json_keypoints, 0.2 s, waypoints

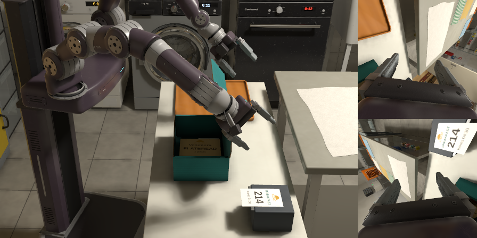R 701 -309 249, 61 38 -70, -60 -35 -72, 93. L 600 111 248, 73 -6 -69, 68 -5 73, 94. Base. Camera 777 -1438 986, -22 82 -53, 97 26 0
{"right": {"points": [628.0, -354.3, 332.9, 735.3, -289.2, 289.9, 667.5, -329.3, 208.7]}, "left": {"points": [512.6, 118.6, 330.3, 638.6, 108.6, 289.5, 560.7, 114.1, 206.5]}, "base": [0.0, 0.0, 0.000]}

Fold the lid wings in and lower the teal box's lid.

{"right": {"points": [619.0, -346.7, 332.8, 726.3, -281.5, 289.9, 658.6, -321.6, 208.6]}, "left": {"points": [505.1, 107.3, 330.9, 631.1, 97.0, 290.0, 553.1, 102.7, 207.1]}, "base": [0.0, -0.1, 0.000]}
